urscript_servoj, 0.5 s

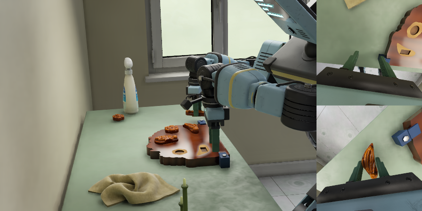R joints -29 65 73 122 85 -102 -130, 286 -554 45, 0 1 -100, 67 74 0, 37. L joints 130 7 -85 88 95 -95 59, 492 -37 108, -1 -1 -100, -37 -93 1, 60. Torso joints 278. Base. Camera 1078 1024 568, -35 -90 -27, -93 37 -5
servoj([-0.4988, 1.1260, 1.2733, 2.1285, 1.4765, -1.7781, -2.2689]) # right
rq_move(168) # right
servoj([2.2649, 0.1201, -1.4850, 1.5304, 1.6594, -1.6631, 1.0370]) # left
rq_move(116) # left
set_torso([0.278])
set_base([0.000, 0.000, 0.0000])

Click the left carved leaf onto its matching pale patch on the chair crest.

servoj([-0.4232, 1.3662, 1.2932, 2.2455, 1.6513, -1.8362, -1.5364]) # right
rq_move(255) # right
set_base([0.000, 0.000, 0.0002])
